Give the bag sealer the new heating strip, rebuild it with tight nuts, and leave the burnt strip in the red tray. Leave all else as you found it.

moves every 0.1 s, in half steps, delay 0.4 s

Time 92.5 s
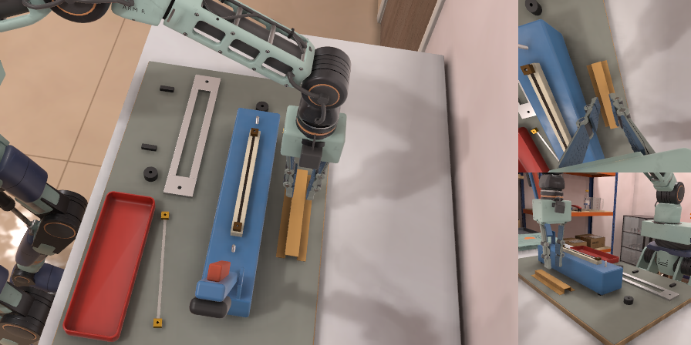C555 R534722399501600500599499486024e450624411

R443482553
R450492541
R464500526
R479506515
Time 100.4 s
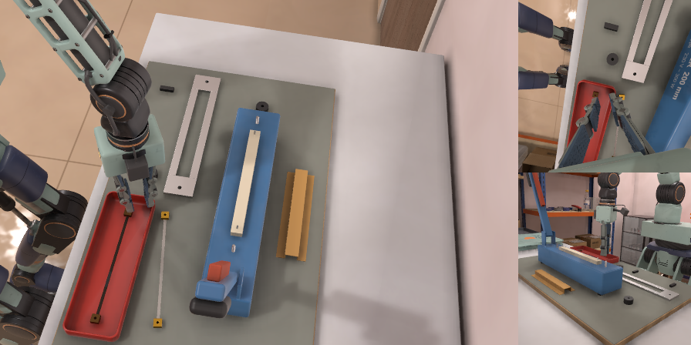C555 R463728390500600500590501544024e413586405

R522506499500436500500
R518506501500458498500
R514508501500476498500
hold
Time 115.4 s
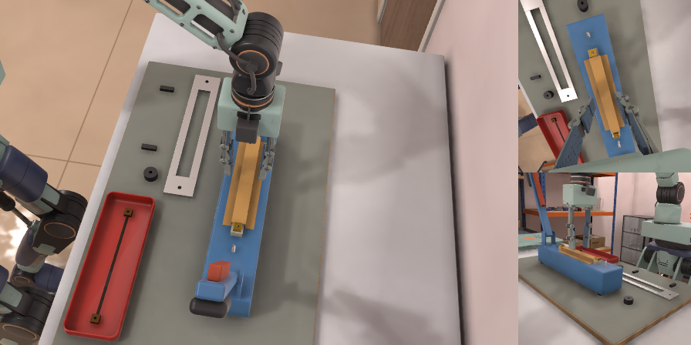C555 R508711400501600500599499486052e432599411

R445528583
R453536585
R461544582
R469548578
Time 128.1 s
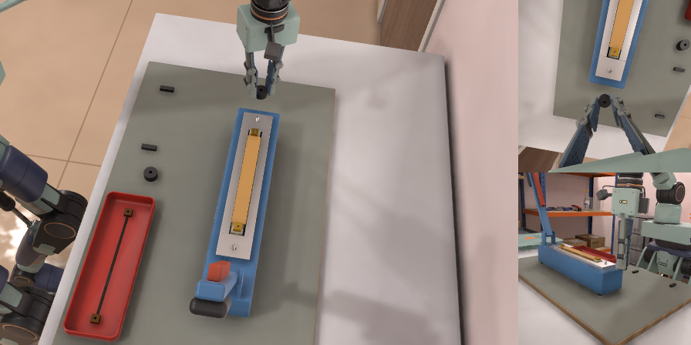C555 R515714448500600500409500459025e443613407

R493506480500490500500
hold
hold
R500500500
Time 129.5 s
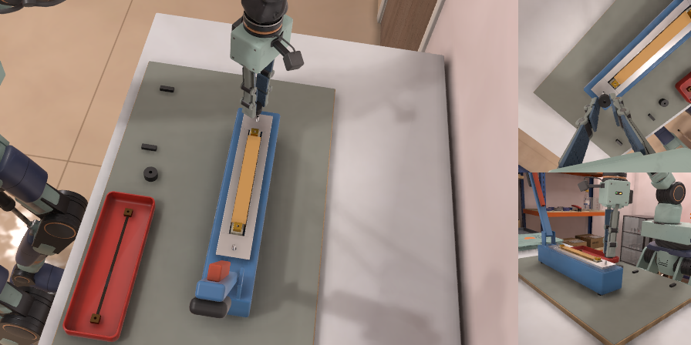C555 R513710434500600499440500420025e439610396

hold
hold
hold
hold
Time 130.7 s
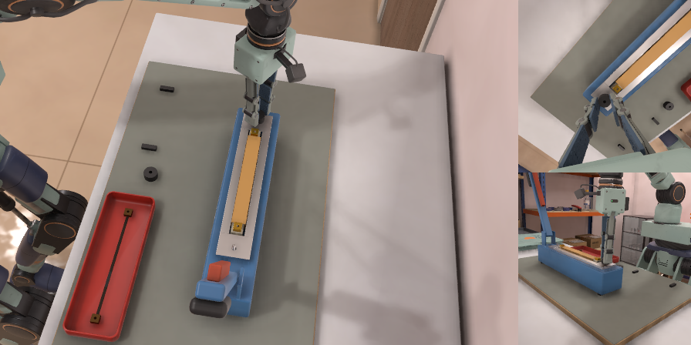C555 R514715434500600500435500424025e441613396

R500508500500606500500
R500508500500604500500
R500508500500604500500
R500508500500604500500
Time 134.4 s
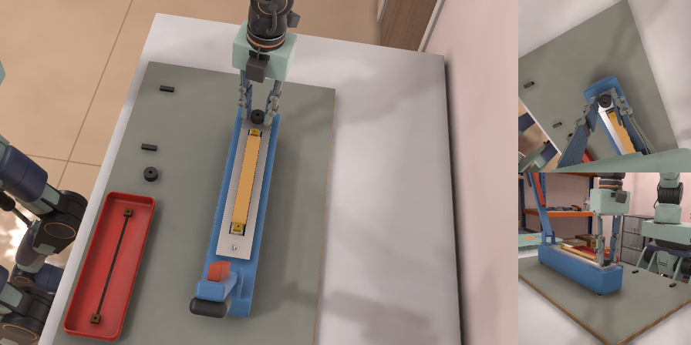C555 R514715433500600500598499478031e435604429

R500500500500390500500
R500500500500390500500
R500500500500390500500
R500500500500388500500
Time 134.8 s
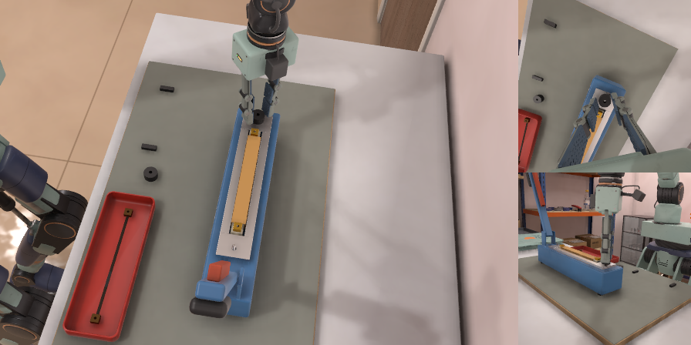C555 R514714434500600500581500558031e436604422

R500500500500390502500
R500500500500390502500
R500500500500390500500
R500502500500388500500
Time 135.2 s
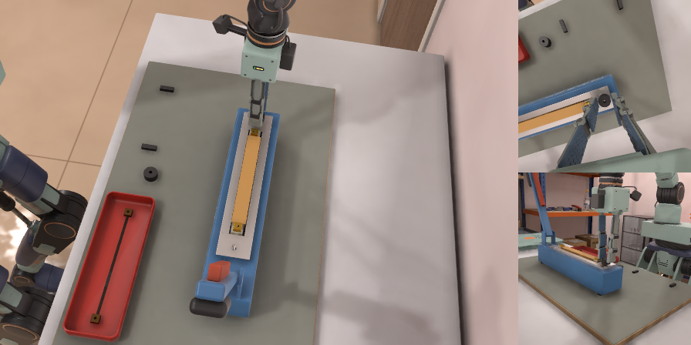C555 R514714434500600500511500599031e437604416

R500502500500392500500e508514464
R502504500500390500500
R500504498500390500500
R500504500500390502500
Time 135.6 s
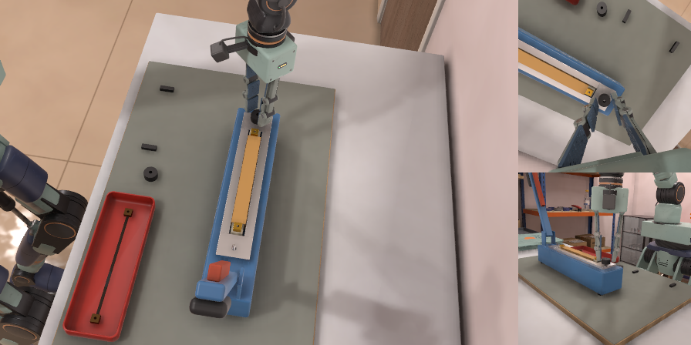C555 R514714434500600500434500575031e438606410

R500504502500392502500
R500504500500390500500
R500504500502396500500
R500504500500436500500
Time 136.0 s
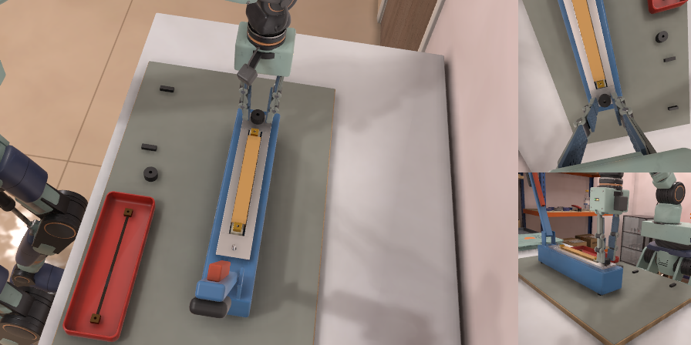C555 R514714434500600500400500501031e439609403

R500502500500478500500
hold
R500500498500500500486
R500500500500502500500
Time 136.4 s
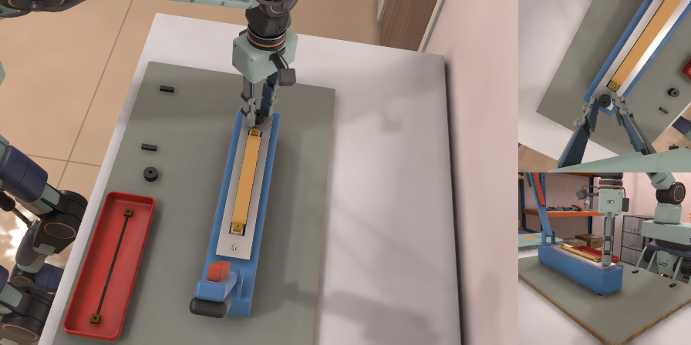C555 R514715434500600500427500432031e441612397

hold
hold
hold
R500500500500500500492
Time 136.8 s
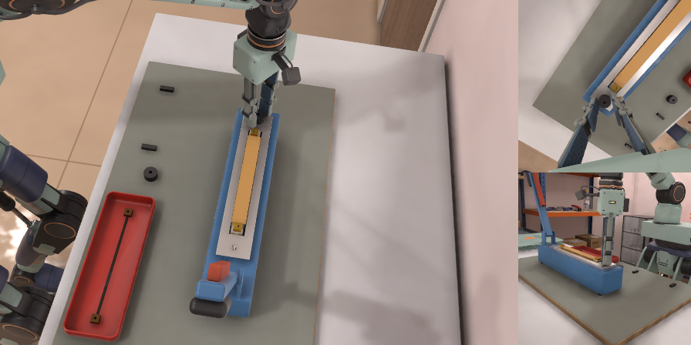C555 R514716434500600500430500429025e441613397

hold
hold
R500500500500546500500
R500500500500590500500
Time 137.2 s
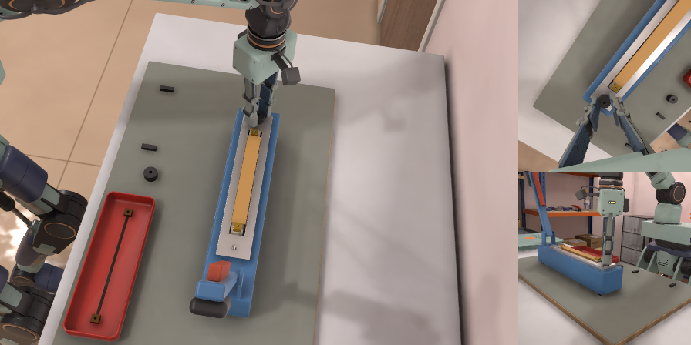C555 R514716434500600500429500429023e441613397

R500500500500606500500
R500500500500606500500e497488522
R500500502500608500500
R498500502500608500500
R498500502500610500500
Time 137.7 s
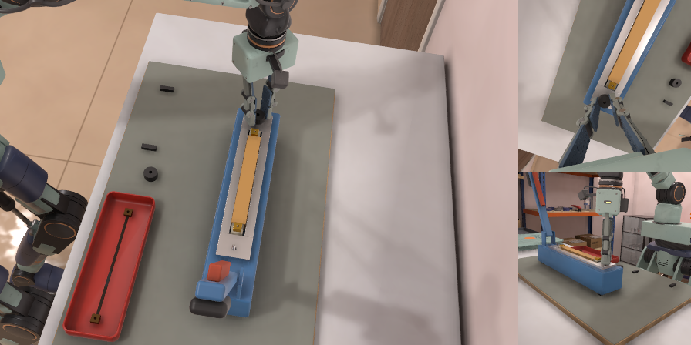C555 R514716434500600500410500457023e440611399

R498500502500608500500
R498500502498608500500
R498500502498608500500
R498500502500606500500
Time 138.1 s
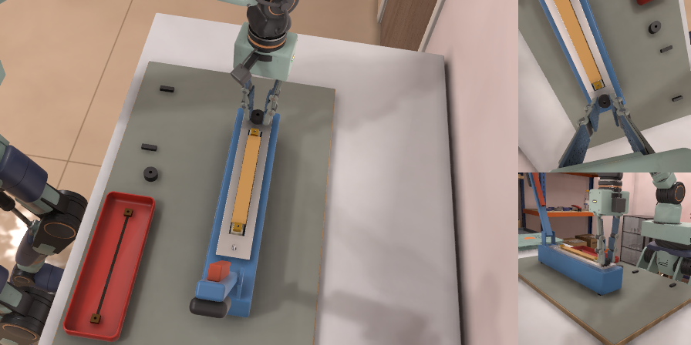C555 R514716434500600500407500536023e439608405

R498500502500606500500
R498500502498608500500
R500502502500610500500
R498502502500610500500
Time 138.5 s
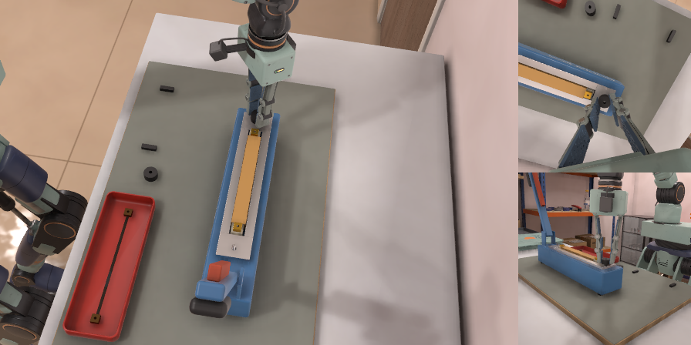C555 R514716434500600500462500593023e438606411

R500502502498608500500e497498524
R500502502500606502500
R500502502500608502500
R500502502500608500500
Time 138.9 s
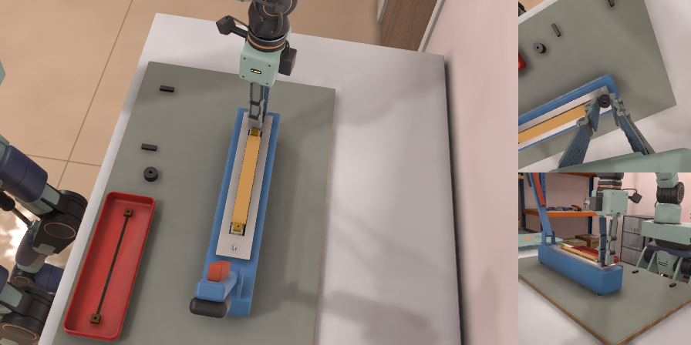C555 R514716433500600501541499591023e437605418

R498502502498610500500
R500502500498608502500
R500502500500608502500
R500502500500610502500
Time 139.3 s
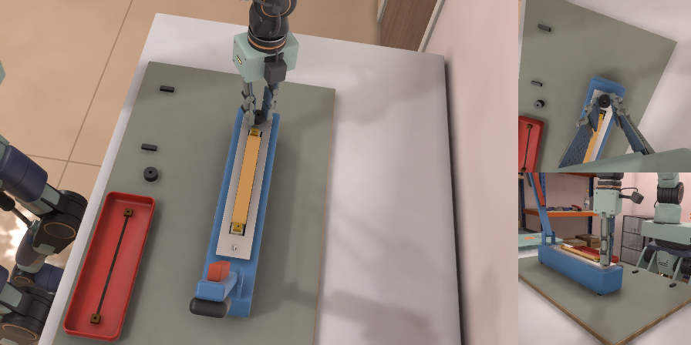C555 R514715433500600500594500533023e437604423

R500502500500602502500
R500502500500574502500
R500502500500542502510
R500502500500518500508
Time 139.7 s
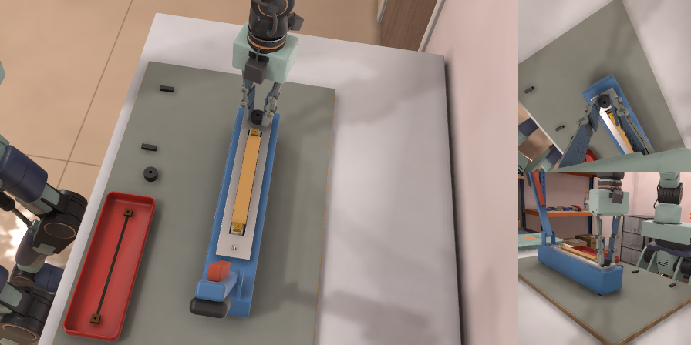C555 R514715433500600500588500453023e436605430

hold
hold
hold
hold
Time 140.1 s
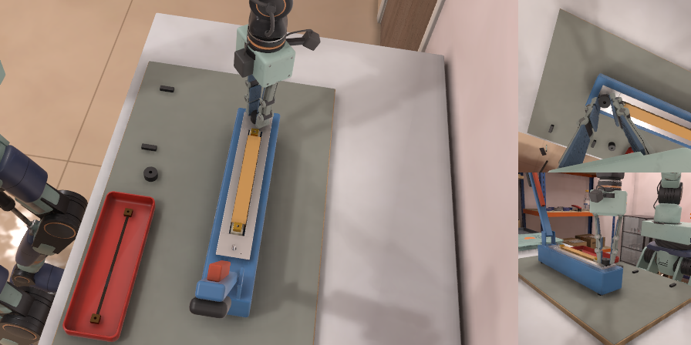C555 R514715433500600500549500413024e435605434

R500498500500454500500
R500496500500406500500
R500494500500392500500
R500496500500390500500
R500496500500390500500
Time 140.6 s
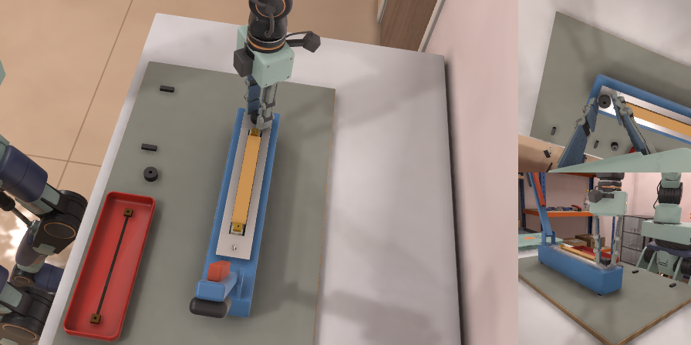C555 R514716433501600500547500412031e435605435

R500496500500390500500
R500494500500390500500
R500496500500390500500
R500498500502390500500e504500462
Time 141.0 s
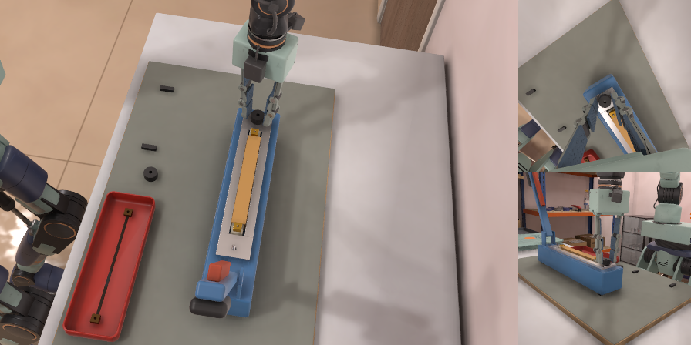C555 R514715434500600500595500469031e436604429

R500500500502390500500
R500500500500390500500
R500500502500390500500
R500500500500390500500
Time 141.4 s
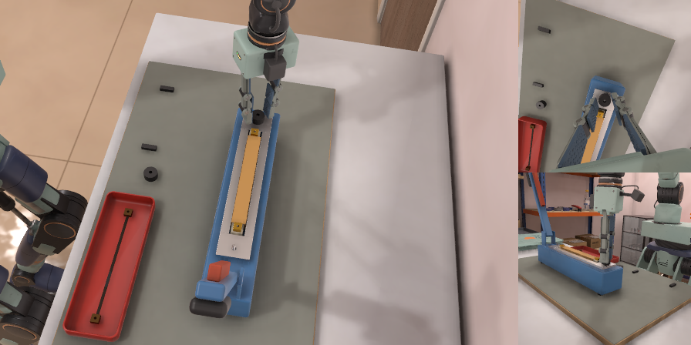C555 R514714434500600500587500549031e436604423

R500500498500390500500
R498500500500388500500
R500500500500390502500
R500502500500390502500
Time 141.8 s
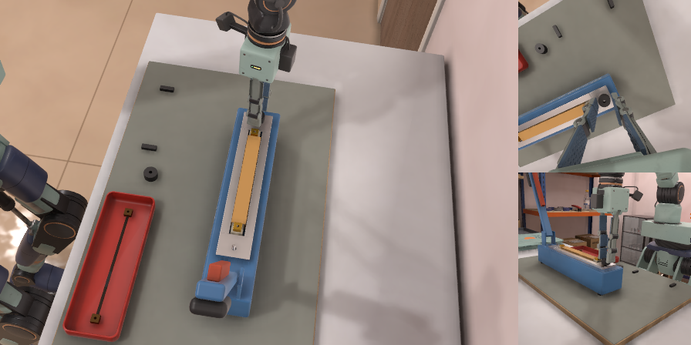C555 R514714434500600500522500598031e437604416

R500502500500390500500e506514466
R500502500500390500500
R500504500500388500500
R502504500500388500500
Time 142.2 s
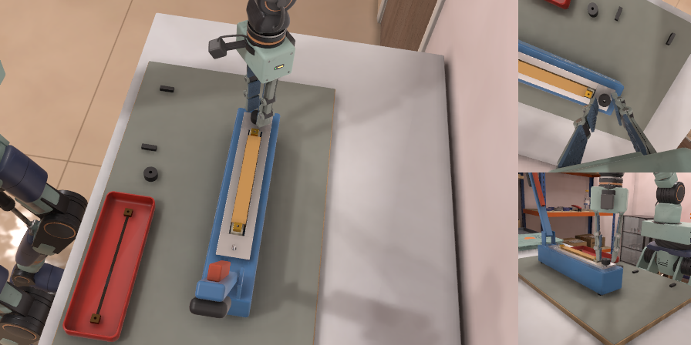C555 R514714434500600500442500582031e438606410

R500504500500390500500
R500504500500392502500
R500504500500398502500
R500504502500438500500
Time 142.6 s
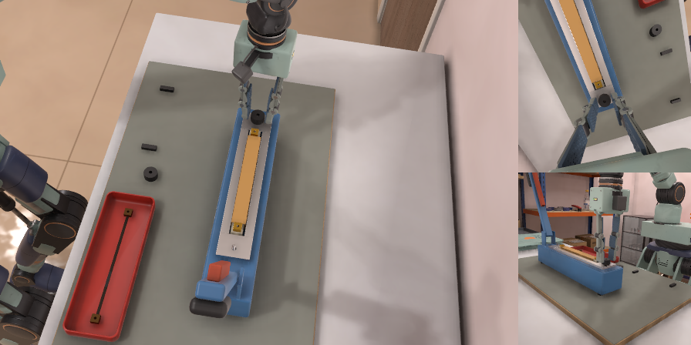C555 R514714434500600500401500512031e439609403

R500502500500476500500
hold
R500500500500500500486
hold
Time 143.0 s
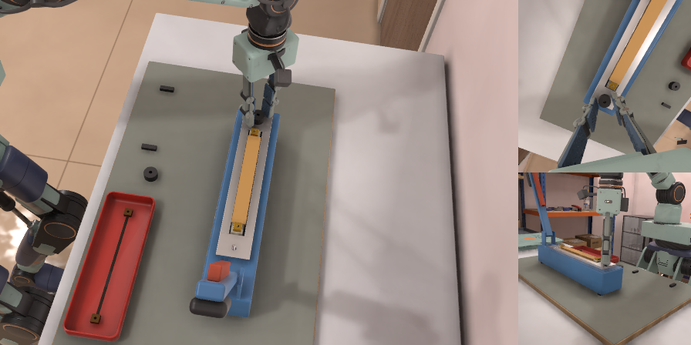C555 R514715434500600500422500437031e441612398

hold
hold
hold
hold
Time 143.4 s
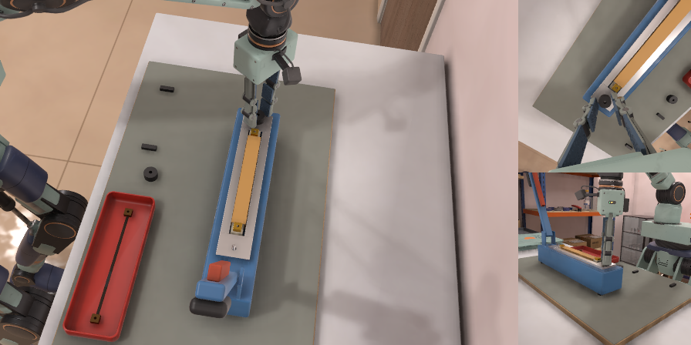C555 R514716434500600500430500429028e441613397

R500500500502500500490
hold
hold
hold
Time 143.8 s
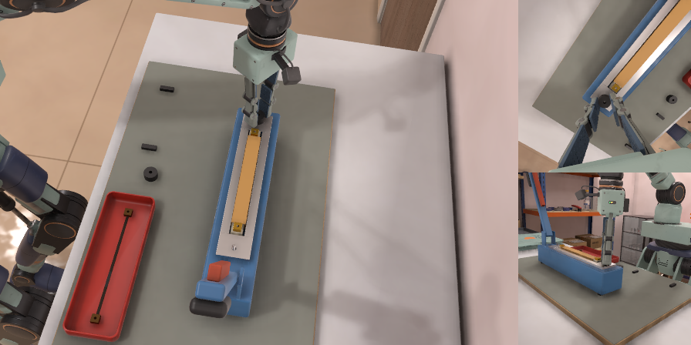C555 R514716434500600499430500429025e441613397

hold
R500500500500546500500
R500500500500592498500
R500500500500606498500e495484520
R500500500500608500500
R500500500500610500500
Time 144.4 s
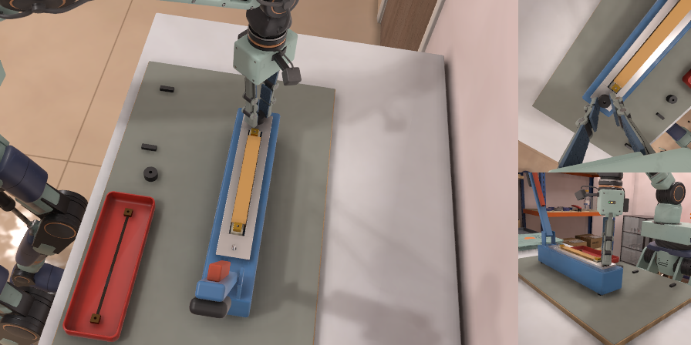C555 R514716434500600500430500429024e441613397

R500500500500610500500
R500500500500610500500
R498500500498608500500
R498500502498606500500
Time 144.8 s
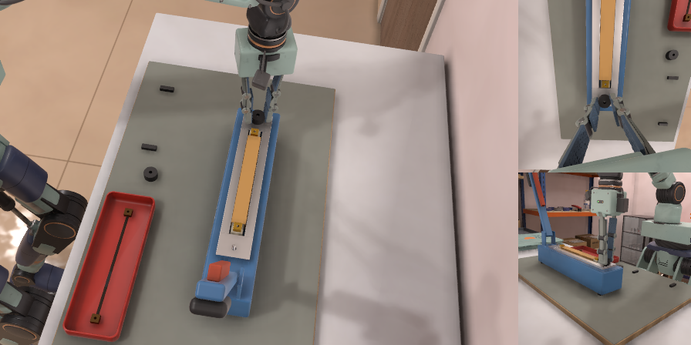C555 R514716434500600500400500495024e440610402

R498500502498610500500
R500500502498608500500
R500500502498610500500
R500500502498608500500
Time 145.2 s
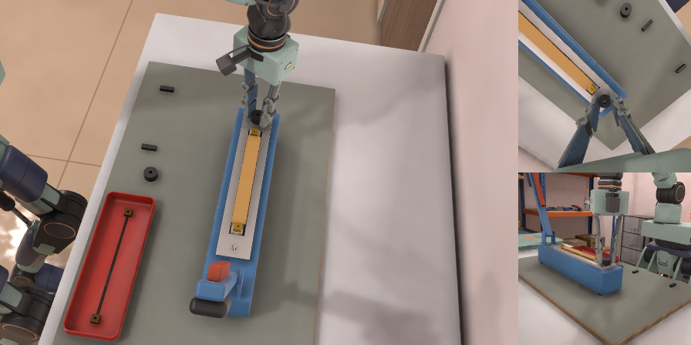C555 R514716434500600501428500569024e439607408

R500502502500608500500
R500502502500606500500e497498522
R500502502498608500500
R500502500498606500500
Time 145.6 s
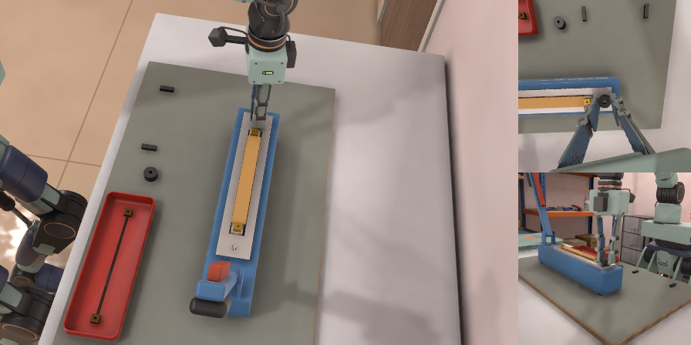C555 R514716434500600500502500600024e438605415

R500502500500608502500
R500502500500610502500
R500502500498608502500
R500502500498608502500
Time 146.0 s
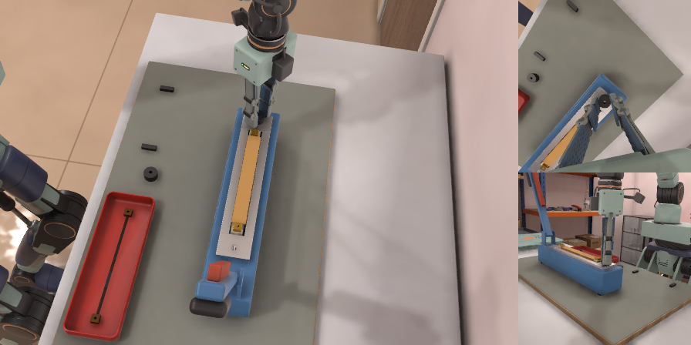C555 R514715433500600500575499567024e437604421

R500502500498608502500
R500502500500608502500
R500502500500602502500
R500502500500572502500
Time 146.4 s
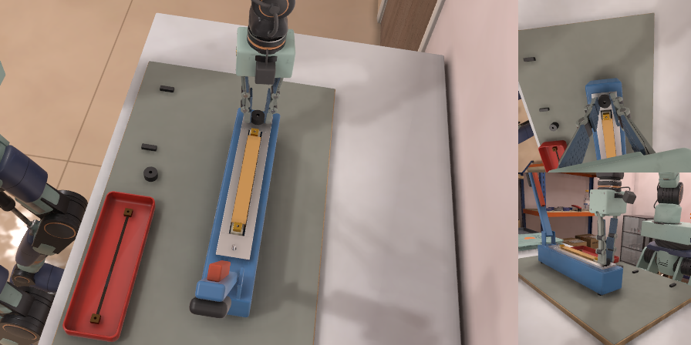C555 R514715433500600501600500491024e436604427

R500502500500540502510
R500502500500518500506
hold
hold
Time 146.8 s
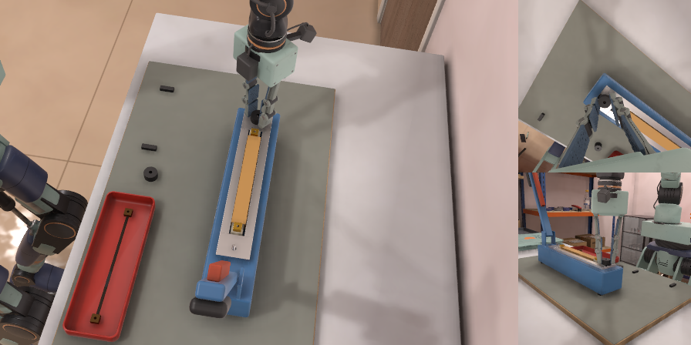C555 R514715433500600500563500422024e435605434

hold
hold
R500498500500452500500
R500496500500406500500
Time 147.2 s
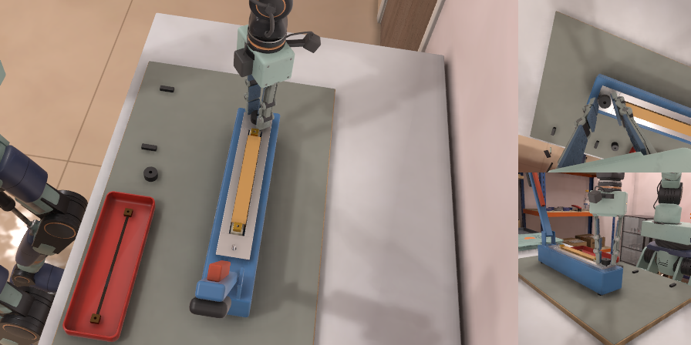C555 R514716433500600500547500412031e435606435

R500494498500390500500
R498496500500390500500
R500496502500390500500e502494464
R500496500500392500500
R500496498502390500500
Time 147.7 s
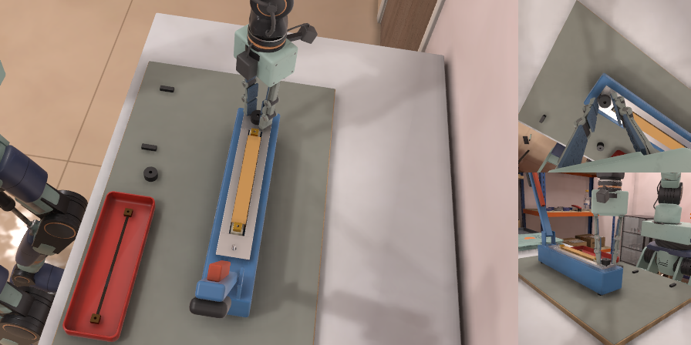C555 R514715433500600500574500433031e435605433

R500496500502390500500
R500496500500390500500
R500498502500390500500
R500500502500390500500
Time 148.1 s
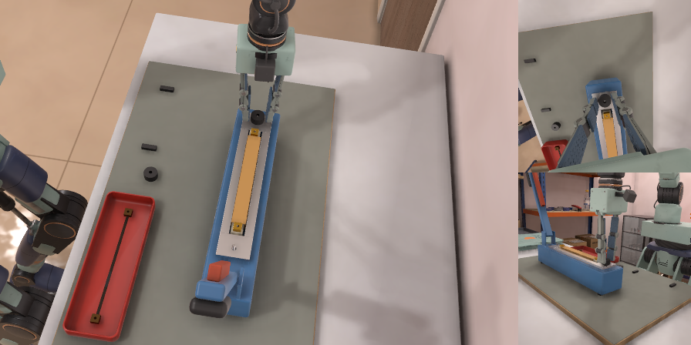C555 R514714433500600500600500509031e436604426

R500500500500390500500
R500500500500390500500
R500500500500390500500
R500502500500392502500
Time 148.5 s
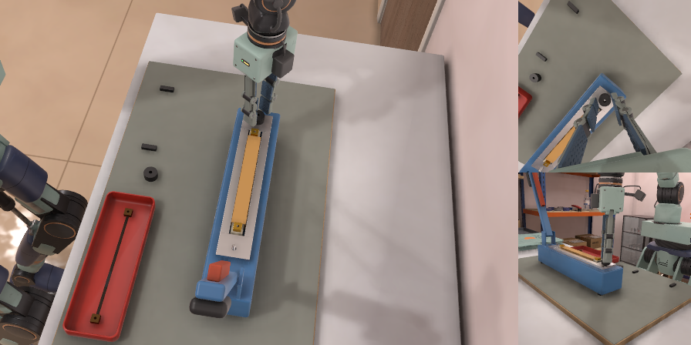C555 R514714434500600500560500580031e436604419

R500502500500388502500
R500502500500388500500e506512462
R500500500502392500500
R500502500500390500500
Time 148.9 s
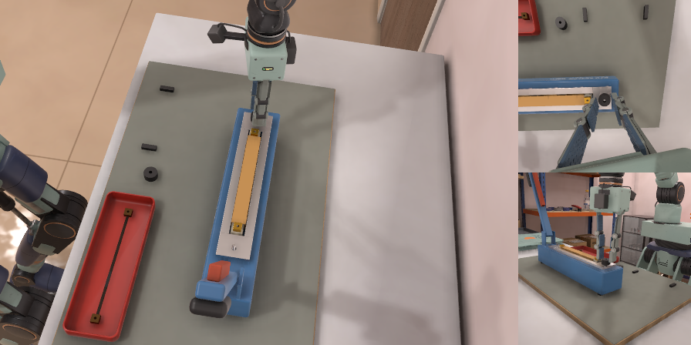C555 R514714434501600500481500598031e437604414

R500504500500392500500
R500504500500388502500
R500504498500390502500
R500506500500390500500
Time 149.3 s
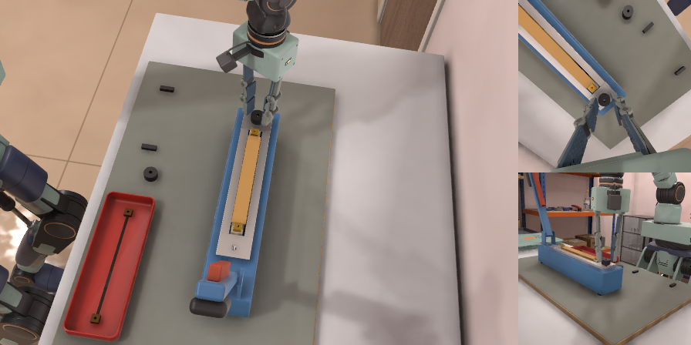C555 R514714434500600500414500551031e439607406

R500504502500398500500
R500502502500436500500
R500500500500478500500
hold
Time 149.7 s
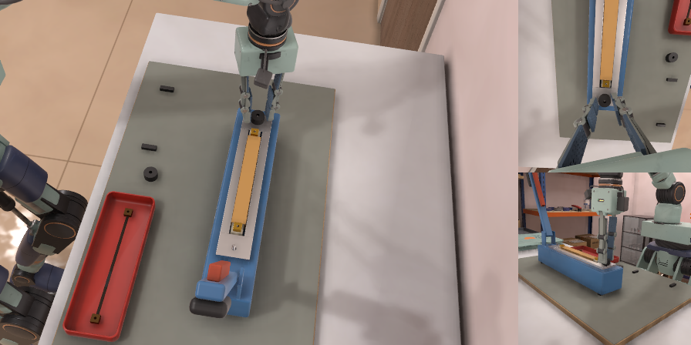C555 R514715434500600500404499471031e440610400

R500502500500500500486
hold
hold
hold
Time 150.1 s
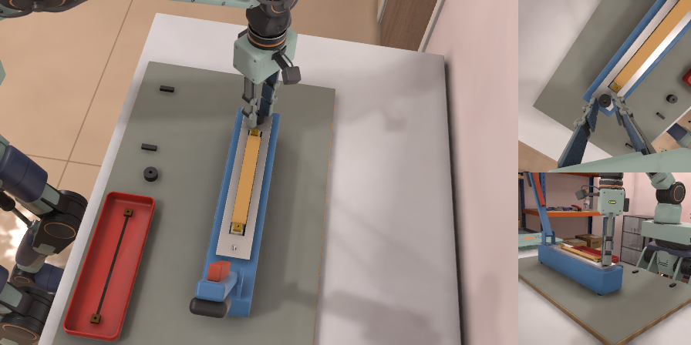C555 R514715434500600500430500429031e441612397

hold
hold
hold
hold
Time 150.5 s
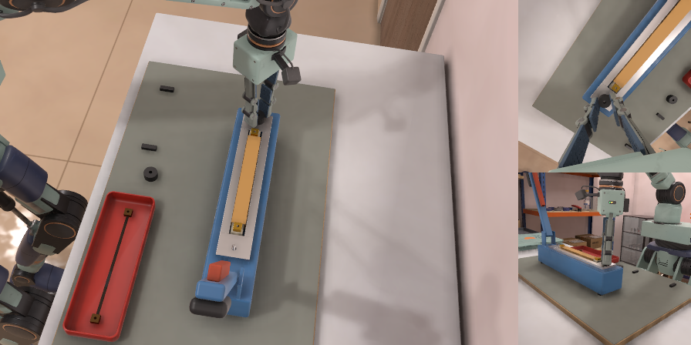C555 R514716434500600500430500429025e441612397

R500500500500546500490
R500500500500592500500
R500500500500608500500
R500500500500608498500
R498500500500610498500e495486522
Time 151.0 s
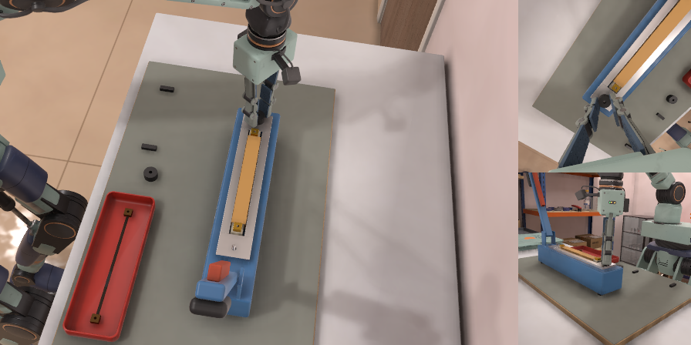C555 R514716434500600500427500432024e441612397

R498500500500608500500
R498500500500608500500
R498500502498608500500
R498500502498608500500
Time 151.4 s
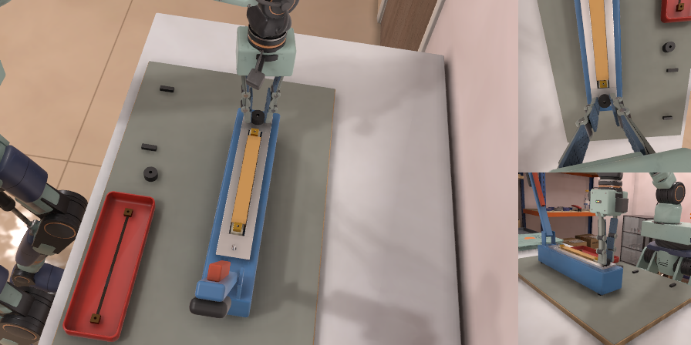C555 R514716434500600500400500506024e440609403

R498500502500608500500
R498500500500608500500
R498500502498606500500
R498500502498606500500
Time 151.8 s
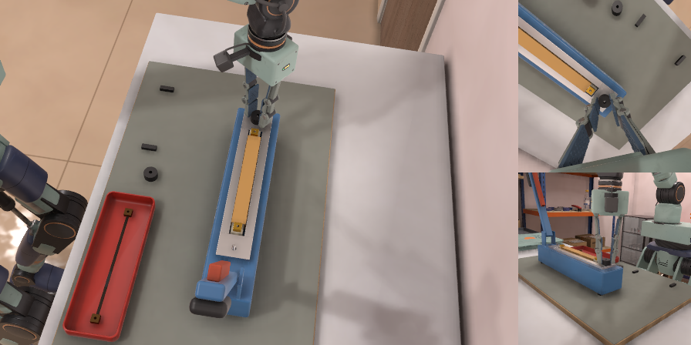C555 R514716434500600500436500577024e439607408

R498500500500608500500
R498500500500610502500
R498500500500608502500
R498502500500606500500
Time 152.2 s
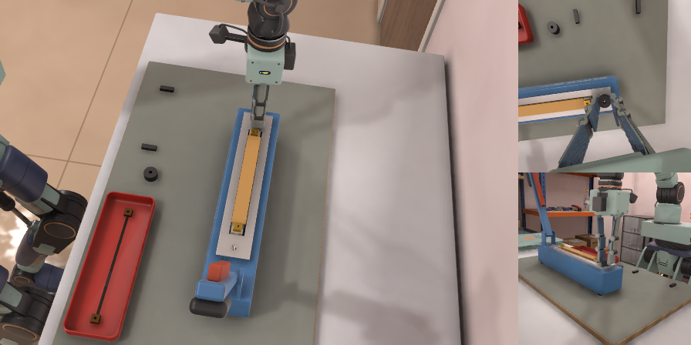C555 R514716434500600500512500599024e438605415

R498502500498610500500
R498502500498610502500e499502524
R498502500500608502500
R498502500500608502500
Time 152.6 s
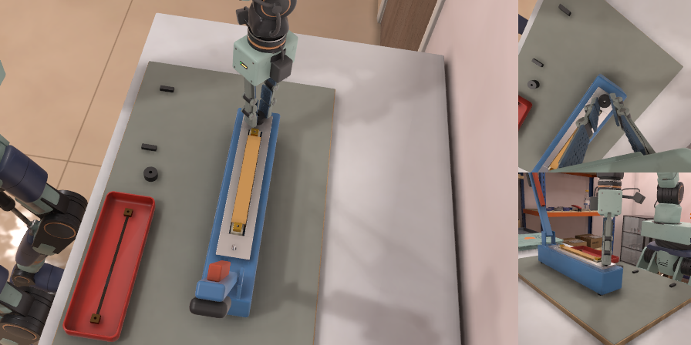C555 R514716433500600501580499560024e437604421

R498502500500610502500
R498502500500608502500
R498502500500602502500
R498502500500576502500
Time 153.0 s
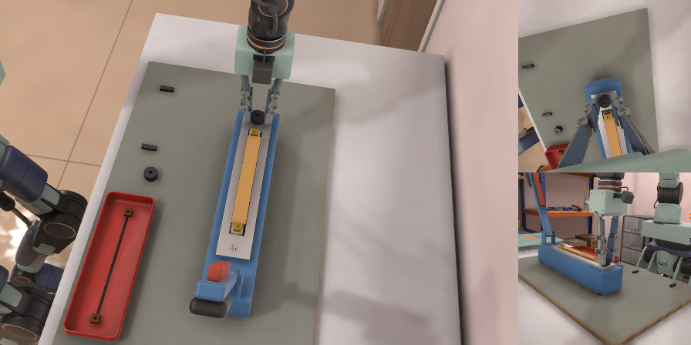C555 R514715433501600501598499482024e436604427

R498502500500542502510
R498502500500518502506
hold
hold
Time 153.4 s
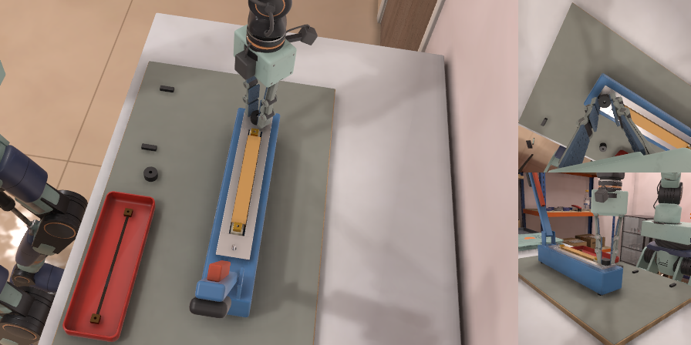C555 R514715433501600500558499418024e435605433

hold
hold
hold
R500498500500454500500
R500496500500408500500
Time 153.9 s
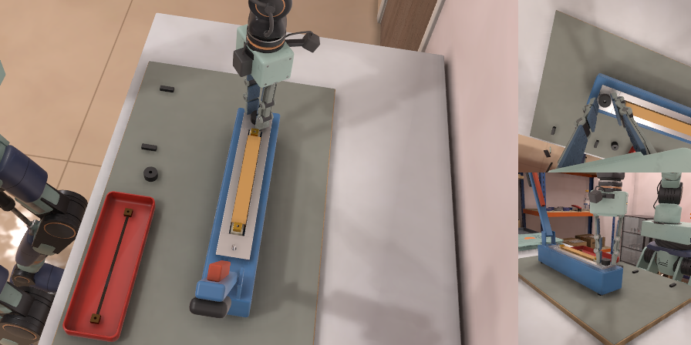C555 R514716433500600500547500412031e435605435

R502494500500390500500
R500496500500390500500
R500496500502388500500
R500496500502388500500
R500494500500390500500
